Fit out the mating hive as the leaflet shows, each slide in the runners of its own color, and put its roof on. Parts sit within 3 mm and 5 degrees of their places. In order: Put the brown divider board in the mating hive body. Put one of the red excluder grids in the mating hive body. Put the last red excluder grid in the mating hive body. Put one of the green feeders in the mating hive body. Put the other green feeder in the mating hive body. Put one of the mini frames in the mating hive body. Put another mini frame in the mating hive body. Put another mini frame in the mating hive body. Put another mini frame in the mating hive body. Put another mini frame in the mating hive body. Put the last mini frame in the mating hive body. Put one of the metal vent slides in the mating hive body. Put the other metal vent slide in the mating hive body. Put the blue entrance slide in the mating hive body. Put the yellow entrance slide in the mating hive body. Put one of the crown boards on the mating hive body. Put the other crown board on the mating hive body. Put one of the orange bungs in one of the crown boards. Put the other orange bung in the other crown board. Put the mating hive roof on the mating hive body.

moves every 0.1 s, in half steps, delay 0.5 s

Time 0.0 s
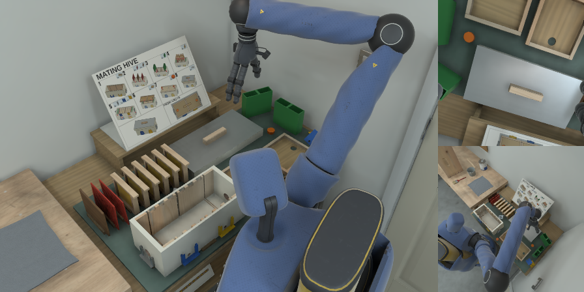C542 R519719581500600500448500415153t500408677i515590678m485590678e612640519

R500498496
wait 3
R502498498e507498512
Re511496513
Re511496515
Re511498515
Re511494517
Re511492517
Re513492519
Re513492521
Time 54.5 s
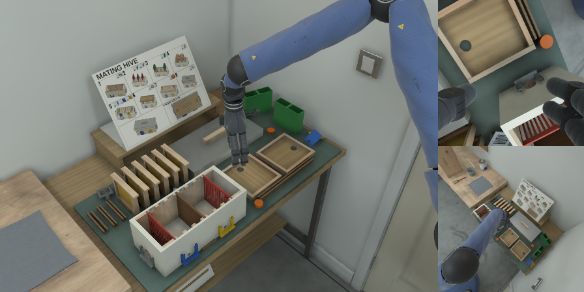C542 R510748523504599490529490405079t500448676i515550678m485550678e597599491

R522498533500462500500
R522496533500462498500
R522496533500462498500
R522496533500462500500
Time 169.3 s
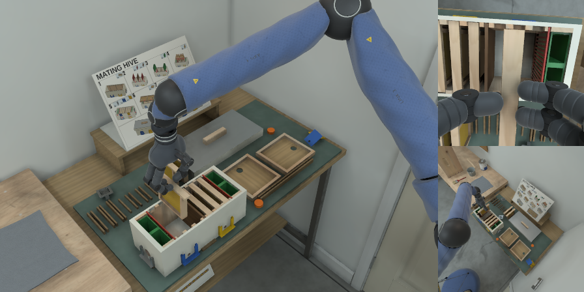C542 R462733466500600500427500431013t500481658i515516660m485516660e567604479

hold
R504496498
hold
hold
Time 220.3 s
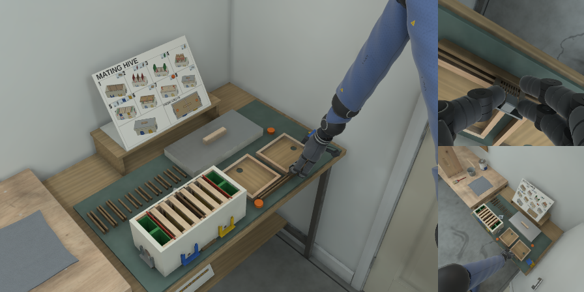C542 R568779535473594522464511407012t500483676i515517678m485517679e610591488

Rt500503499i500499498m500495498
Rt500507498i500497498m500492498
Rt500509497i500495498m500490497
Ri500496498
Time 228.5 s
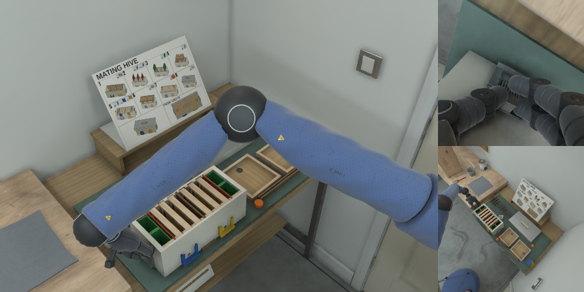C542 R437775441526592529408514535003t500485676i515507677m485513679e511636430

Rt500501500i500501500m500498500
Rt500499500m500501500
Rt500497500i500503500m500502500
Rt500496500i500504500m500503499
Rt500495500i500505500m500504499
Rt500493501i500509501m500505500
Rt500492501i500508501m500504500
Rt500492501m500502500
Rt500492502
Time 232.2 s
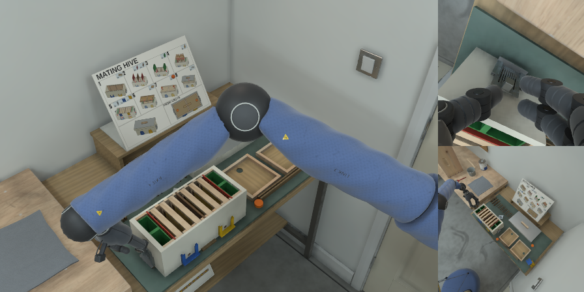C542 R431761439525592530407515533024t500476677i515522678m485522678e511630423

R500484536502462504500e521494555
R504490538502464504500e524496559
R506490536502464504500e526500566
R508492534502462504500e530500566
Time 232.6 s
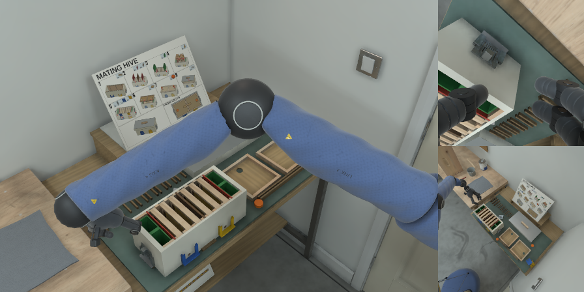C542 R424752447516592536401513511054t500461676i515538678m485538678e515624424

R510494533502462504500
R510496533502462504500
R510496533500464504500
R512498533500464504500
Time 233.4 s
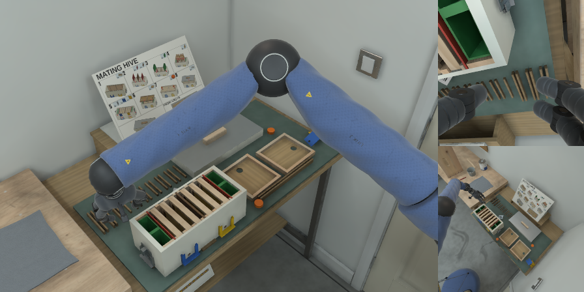C542 R423749464487591539412508454055t500461676i515538678m485538678e530617451

R514500533498464504500e542508555
R514500533498464504500e544512557
R514502535498462504500
R516502535498462504500
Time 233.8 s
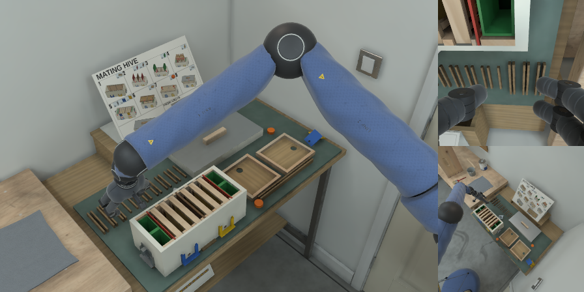C542 R425750470476591534426505433055t500461676i515538678m485538678e541616465

R516502533498464504500
R514502533498464504500
R516502533496462502500e534516538
R516502535496462502500
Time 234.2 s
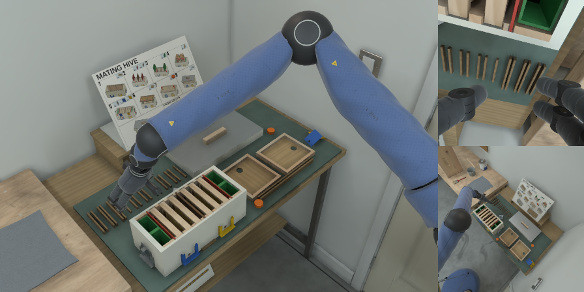C542 R427751477465590525447503415055t500461676i515538678m485538678e552616477

R514500533496462502500
R516504533496462502500
R514504535496462504500
R516504535496464502500
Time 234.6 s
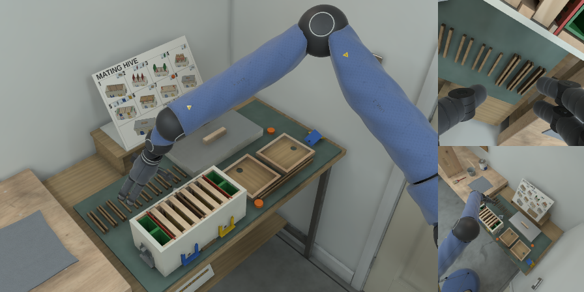C542 R429752484458590513472500404055t500461676i515538678m485538678e562617486

R518506533496464502500
R518508531496462502500e499526516
R520510531496462502500
R522510531496464500500
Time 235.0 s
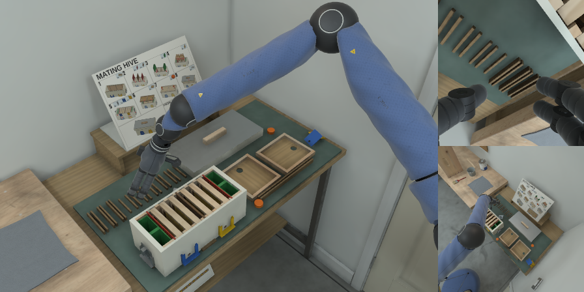C542 R431753491455589497501497400055t500461676i515538678m485538678e569619493

R524514531496464500500
R526516528496462500500
R526518526496462500500
R528522526496462500500
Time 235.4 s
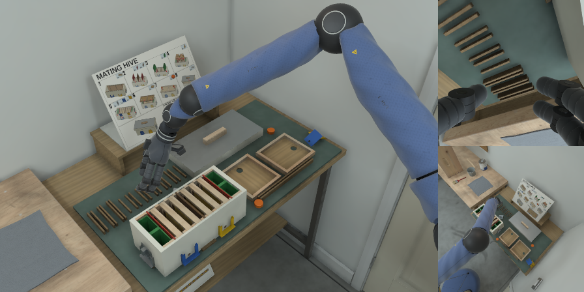C542 R434756498456588483528495404055t500461676i515538678m485538678e571622496

R532524526496462500500
R538530524496464500500
R541534521496464498500
R545540519496462498500
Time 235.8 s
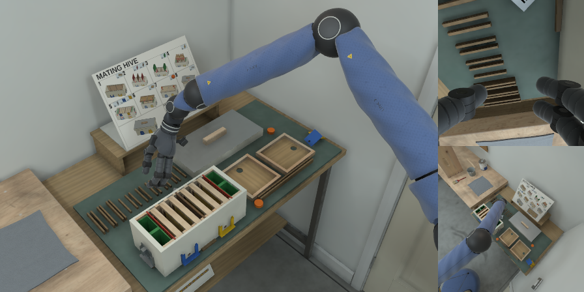C542 R439760504463587469554493416055t500461676i515538678m485538678e569627498

R547542517496462498500
R549544515498464498500
R549544513498468498500
R539530510498478498500
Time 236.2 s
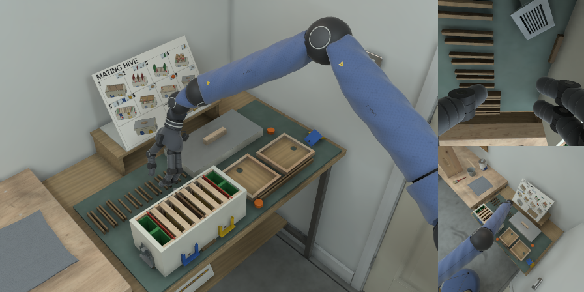C542 R446766510473586457575491434055t500461676i515538678m485538678e566634499

R520512503
R506500498500498500500
hold
hold
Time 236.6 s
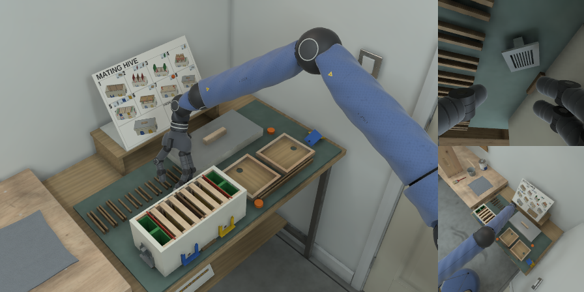C542 R457777514489586449591488460055t500461676i515538678m485538678e561641499

hold
hold
hold
hold
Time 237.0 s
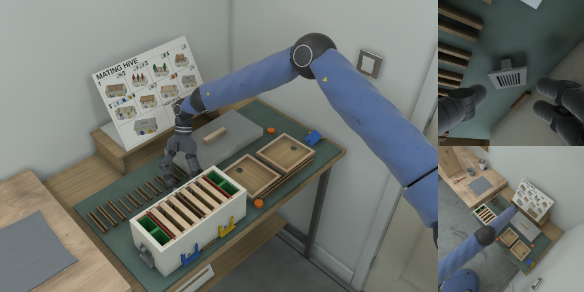C542 R460779515491585448592488464055t500461676i515538678m485538678e560643499

R500504498
R498510498498498500500
R500518498
R500520498
R500518498
R502512498
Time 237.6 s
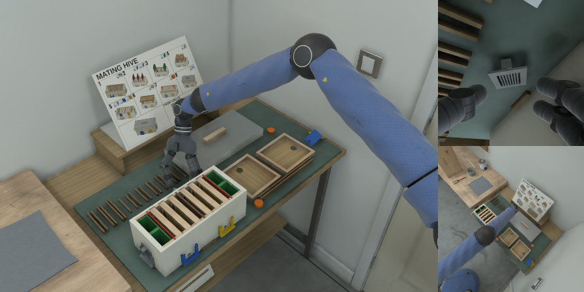C542 R459780514491585449592487464055t500461676i515538678m485538678e559643499

R504508498
R504504498
hold
hold
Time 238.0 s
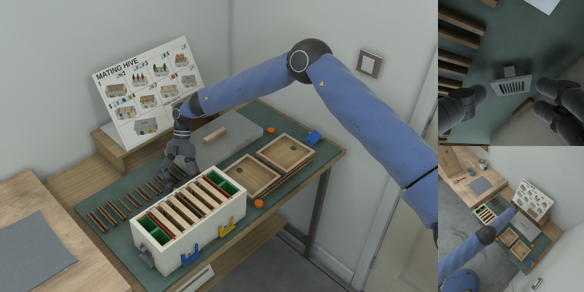C542 R459785514492585448593487464055t500461676i515538678m485538678e558647500

hold
hold
Rt500504500i500496500m500495500
Rt500505500i500495500
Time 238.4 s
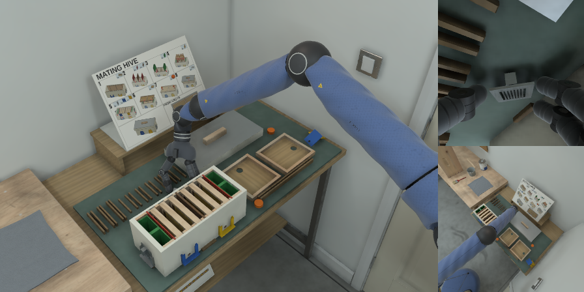C542 R459787514492585448593487464055t500461676i515538678m485538678e557649500

Rm500495500
Rt500504500i500495500m500496500
Ri500498500
Rt500505499i500496499m500496499
Rt500508498i500494498m500495498
hold
Rt500508498i500492498m500495499
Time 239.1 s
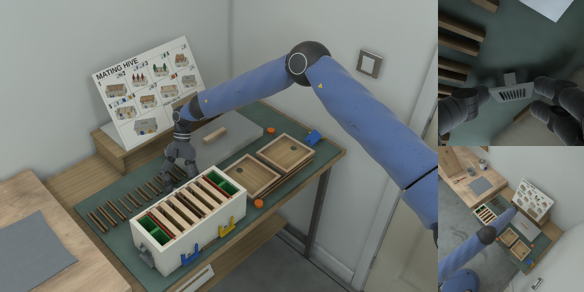C542 R459787514492585448593487464046t500465677i515534678m485533678e557649500

R502492500t500506499m500497500
R502484500i500491499
R504474498t500505499i500492499
R504464500t500504499i500493499m500501500
R509454511502498500500t500503500i500494499m500502501
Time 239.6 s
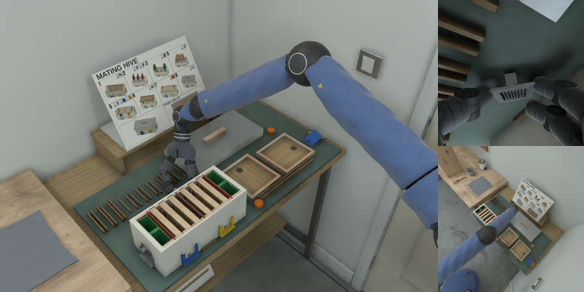C542 R459787514492585448593487464041t500468676i515535678m485527677e557649500

R516446527506494500500t500502500m500503501
R527440546510490497500i500495499
R540436560516488497500t500502499m500502500
R552440565520486497500t500501499i500496499m500502500
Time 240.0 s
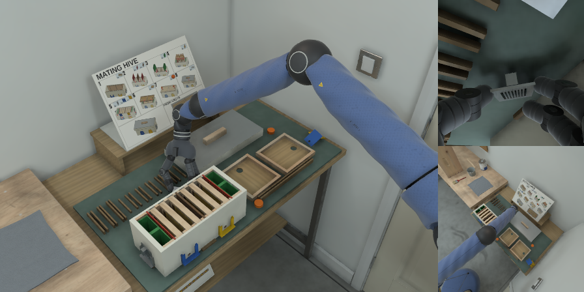C542 R459783515492585448592487464039t500468676i515535678m485525677e559646500

R566448558522482499500
R579464545526480500500t500503499i500495499
R588478535528480502500t500506499i500494499m500498500
R598490524528480504500t500508498i500492498m500496499e480434437
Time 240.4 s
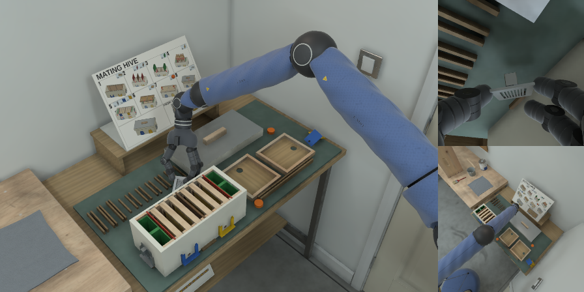C542 R463773522495588452594488468041t500467677i515534678m485527677e559636496

R601496520530478506500e478438433
R603498518530478506500
R603500518530478506500t500505499i500493499m500500501
R603500518530478506500t500504499m500501500
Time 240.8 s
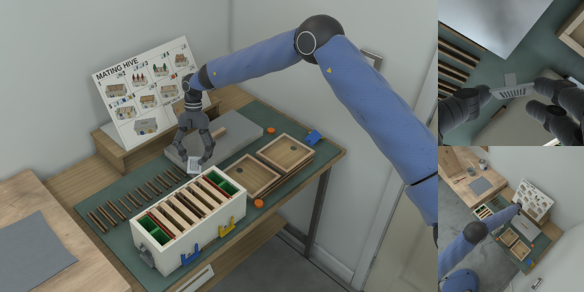C542 R477764535499595468598494479043t500466676i515534678m485529677e560619486

R603500516528480506500
R605500515528480506500t500503500i500494499m500501500e483480459
R605502517530480506500
R603502516530478506500i500493499
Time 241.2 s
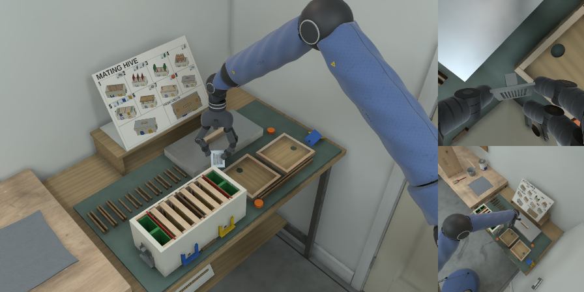C542 R498764540497599489600502494040t500468676i515534678m485525677e557604471

R603502516528478506500i500494499m500501500
R603502518528480506500t500503499i500495499
R605504517531480508500t500502499m500502500e501508514
R607506513529480508500i500496499e508516530
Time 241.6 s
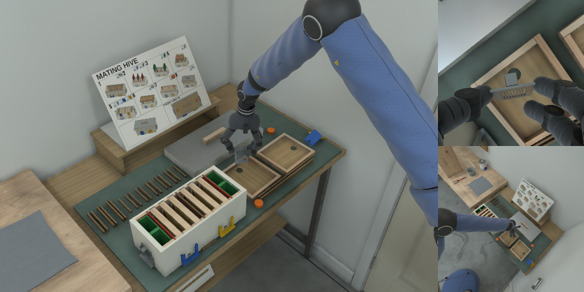C542 R520765545491599509599508511041t500468676i515535678m485526677e556596460

R607510511527480510500i500495499e521520549
R607516509527480512500t500505499i500494499m500499500
R606520503525480514500t500507499i500493499m500497500
R600526498523480515500
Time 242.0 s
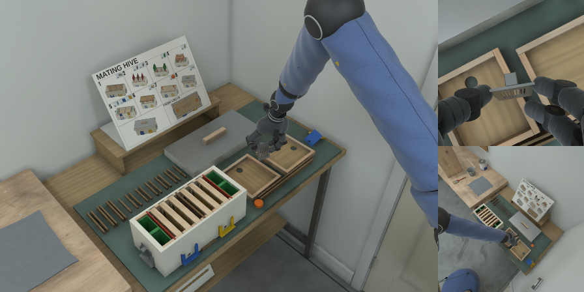C542 R544766550481593531595509530042t500467677i515534678m485527677e557594459

R588528492519482513500
R554518493511490509500t500504499i500493498m500501500
R520506495t500502499i500494498
Rt500501500i500495499m500502501
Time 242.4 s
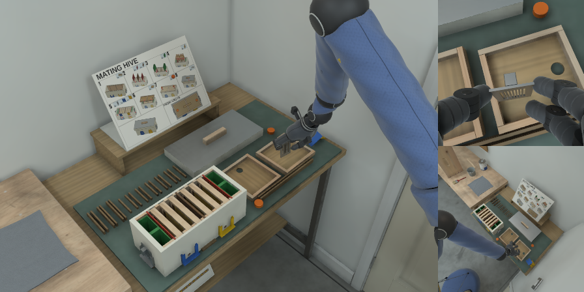C542 R563769552470585543589509544042t500467676i515534678m485528677e565598471

Rm500502501
Rm500501500
Rt500503499
R500498500
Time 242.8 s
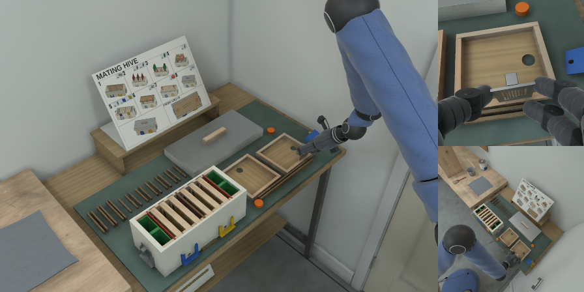C542 R578773552459577548583511554040t500468677i515535678m485526677e573605485

Rm500501500
Ri500495499
R502498498t500504499i500494499m500499500
hold
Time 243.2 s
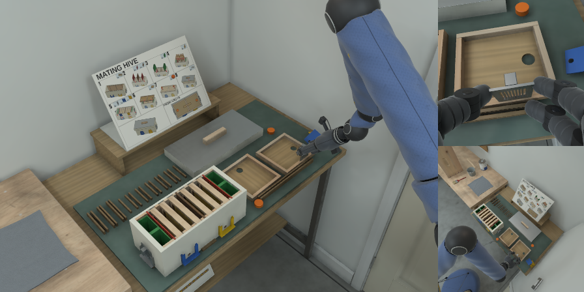C542 R578773552459577548583511554042t500466677i515534678m485528678e574605485

hold
hold
R504498496
R505498492498500500500
R507498488i500495499m500501500
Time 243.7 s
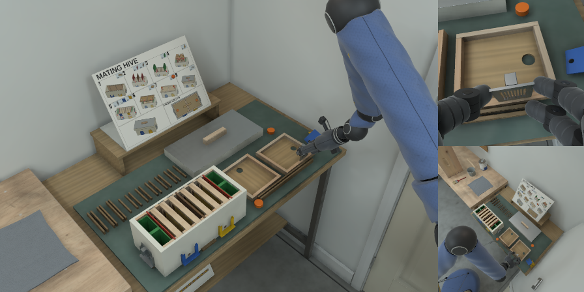C542 R578773552458577548583511554041t500467677i515534678m485527677e574606485

R509498487498502502500
R509500487498502502500t500503499
R507504490
R506508494498500500500i500494499
R504512496t500504500m500499500
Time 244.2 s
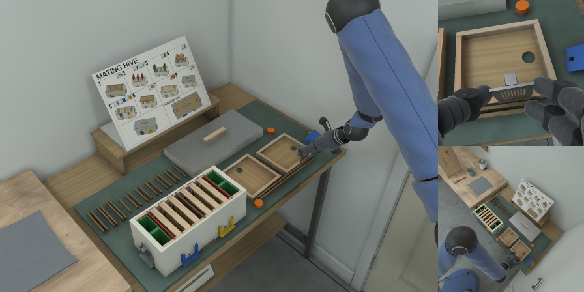C542 R578774550459578547583512554041t500467677i515534678m485527677e574605485

R502512498i500493499
R502514498t500505499
R502516498i500494499
R502514498t500504499i500495499
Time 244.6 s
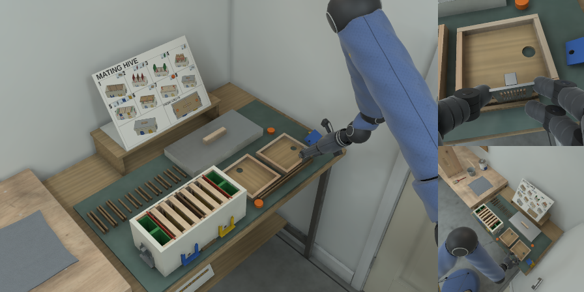C542 R580775549458578547584513553042t500467676i515534678m485528677e575606486

R500510498t500502499i500495499m500501500
Ri500496499
Rt500501500m500502501
Rt500503500i500495499m500501500
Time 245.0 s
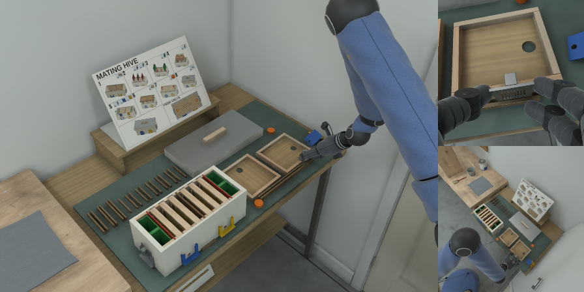C542 R580779548458578546584513553041t500467677i515534679m485527677e574609489

Rt500504500i500494499m500499500
R502498500t500504499i500496499m500499500
Rt500501500i500499500
Rt500499500i500501500m500502500
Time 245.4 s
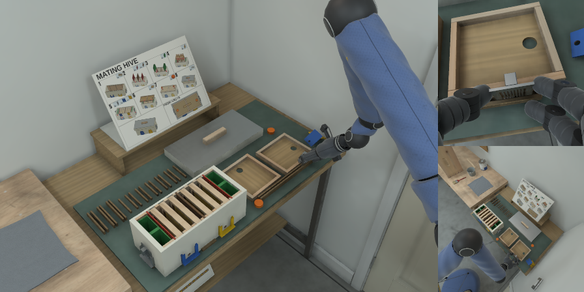C542 R579780548458578546584513553042t500467677i515534678m485528678e574611490

Rt500497500i500502500m500503500
Rt500496500i500503500m500505500
Rt500495500i500504500m500505500
Rm500507500
Ri500501499m500506500
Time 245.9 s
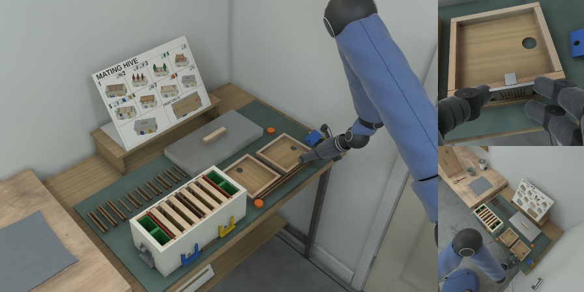C542 R580780549458578546584513553043t500466677i515535679m485528678e574611490

hold
hold
R502496498
R502490498
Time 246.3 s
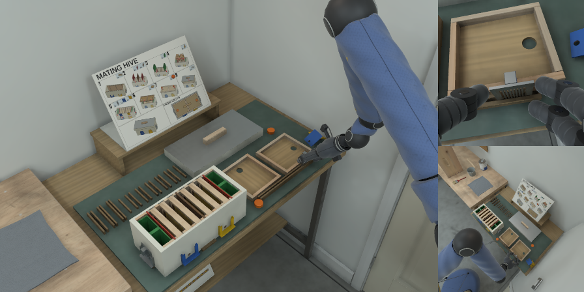C542 R580780549458578547584513553052t500461677i515538679m485534678e574611490

R502482498
R502472498498498500500
R500464500496496498500
R498462504490490495500
R496466504481486489500
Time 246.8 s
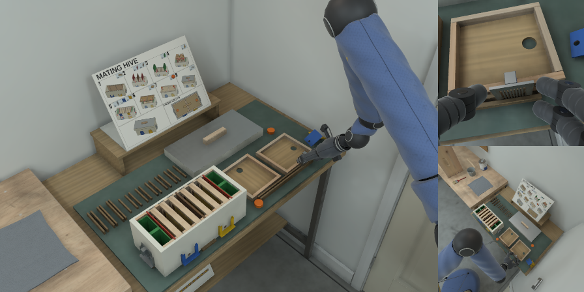C542 R580780549458578546584513553055t500461677i515538678m485538678e574610489

R497470508477482487500
R495474508475478486500
R495480508473478484500
R495482508475478482500
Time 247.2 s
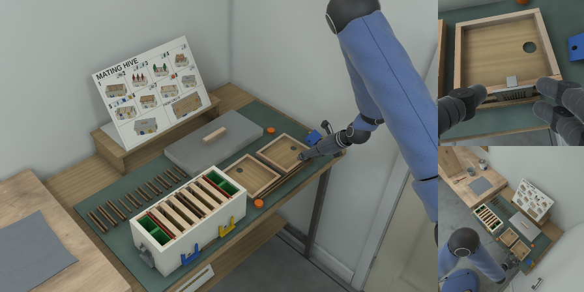C542 R579774549458579544583514554055t500461677i515538678m485538678e574605485

R495486508475478480500
R495488508477478479500
R493492508477478479500
R493496508479478479500
